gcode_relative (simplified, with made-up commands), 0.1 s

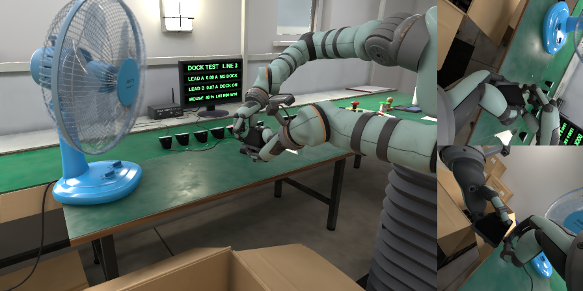R 397 -391 878, 25 14 -96, 94 22 27, 2, tips 15 28 91, 16 47 91, 5 38 52. L 385 -360 894, -19 -98 5, -29 11 95, 38, tips 11 -14 104, 18 -65 105, 3 -65 105. Camera 816 171 1118, -50 -80 -33, -85 53 -1

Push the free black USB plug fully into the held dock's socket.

T1 G91 G1 X0.0 Y0.0 Z0.0 A0.0 B0.0 C0.0 S0.0
T2 G91 G1 X0.0 Y0.0 Z0.0 A0.0 B0.0 C0.0 S23.0
